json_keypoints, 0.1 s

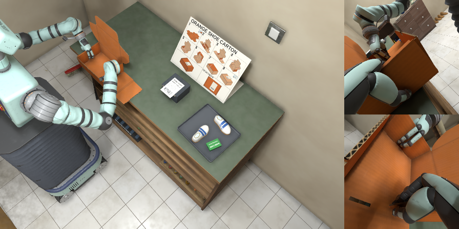R 501 -81 19, 14 -8 -99, 40 92 -1, 0, tips 8 25 103, 17 33 102, 4 36 104. L 472 108 22, -8 -19 -98, -1 98 -19, 4, tips 13 -29 103, 17 -46 105, 3 -47 103. Base. Camera -51 -1024 1503, 36 31 -88, 70 -71 4
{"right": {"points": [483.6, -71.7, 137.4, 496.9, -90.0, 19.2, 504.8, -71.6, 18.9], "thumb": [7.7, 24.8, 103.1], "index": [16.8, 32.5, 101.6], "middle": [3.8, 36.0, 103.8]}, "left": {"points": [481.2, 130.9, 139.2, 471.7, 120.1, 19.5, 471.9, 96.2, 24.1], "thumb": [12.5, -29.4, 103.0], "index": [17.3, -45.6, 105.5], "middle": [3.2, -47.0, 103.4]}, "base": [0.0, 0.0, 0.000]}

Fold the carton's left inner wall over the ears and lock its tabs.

{"right": {"points": [485.1, -70.7, 138.5, 498.1, -89.1, 20.2, 506.2, -70.4, 19.9], "thumb": [11.7, 37.8, 99.6], "index": [15.8, 26.5, 98.6], "middle": [4.3, 30.5, 100.8]}, "left": {"points": [481.8, 115.7, 125.3, 470.9, 118.0, 5.4, 471.0, 98.0, 6.7], "thumb": [15.0, -49.4, 95.0], "index": [16.4, -29.6, 98.0], "middle": [4.2, -42.5, 101.9]}, "base": [0.1, 0.0, 0.000]}
